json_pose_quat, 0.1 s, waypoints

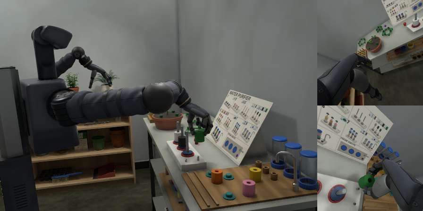R 568 -317 153, 1 0 -100, 79 -61 1, 33, tips 15 20 124, 24 68 125, 6 68 125, -10 41 57, -21 41 52. L 404 378 313, 0 0 -100, -98 18 0, 96, tips 15 12 123, 21 -106 124, 4 -106 125, -13 -107 122, -28 -104 102. Base. Camera -161 -1179 502, 51 83 -20, 84 -53 -5
{"right": {"position": [0.568, -0.317, 0.153], "rotation": [0.002, 0.898, 0.441, 0.002], "gripper": 0.033, "thumb": [0.015, 0.020, 0.124], "index": [0.024, 0.068, 0.125], "middle": [0.006, 0.068, 0.125], "ring": [-0.010, 0.041, 0.057], "little": [-0.021, 0.041, 0.052]}, "left": {"position": [0.404, 0.378, 0.313], "rotation": [0.002, -0.641, 0.767, 0.001], "gripper": 0.096, "thumb": [0.015, 0.012, 0.123], "index": [0.021, -0.106, 0.124], "middle": [0.004, -0.106, 0.125], "ring": [-0.013, -0.107, 0.122], "little": [-0.028, -0.104, 0.102]}, "base": [0.000, 0.000, 0.000]}

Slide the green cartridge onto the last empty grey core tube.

{"right": {"position": [0.559, -0.262, 0.192], "rotation": [0.000, 0.897, 0.441, 0.000], "gripper": 0.019, "thumb": [0.016, 0.034, 0.121], "index": [0.023, 0.062, 0.124], "middle": [0.006, 0.062, 0.124], "little": [-0.021, 0.040, 0.053]}, "left": {"rotation": [0.000, -0.642, 0.766, 0.000]}, "base": [0.000, 0.000, 0.001]}
